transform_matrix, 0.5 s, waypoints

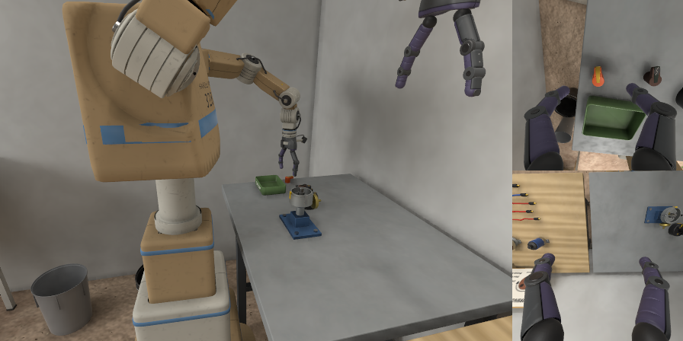R 440 -320 461, 0 0 -100, 0 100 0, 126, tips 0 -74 146, 0 74 147. L 436 402 61, 1 0 -100, 28 -96 1, 88, tips 0 52 146, 0 -52 147. Base. Camera 87 -731 483, 17 92 -34, 98 -18 1
right matrix: -1.000 0.001 -0.002 0.440 0.001 1.000 0.001 -0.320 0.002 0.001 -1.000 0.461; gripper: 0.126; thumb: 0.000 -0.074 0.146; index: 0.000 0.074 0.147
left matrix: 0.960 0.281 0.007 0.436 0.281 -0.960 -0.003 0.402 0.006 0.005 -1.000 0.061; gripper: 0.088; thumb: 0.000 0.052 0.146; index: 0.000 -0.052 0.147
base: 0.000 0.000 0.000

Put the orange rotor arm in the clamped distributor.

right matrix: -1.000 0.001 -0.001 0.441 0.001 1.000 0.001 -0.320 0.001 0.001 -1.000 0.461
left matrix: 0.962 0.273 0.006 0.437 0.273 -0.962 -0.003 0.402 0.005 0.004 -1.000 0.052; gripper: 0.065; thumb: 0.000 0.040 0.146; index: 0.000 -0.040 0.147
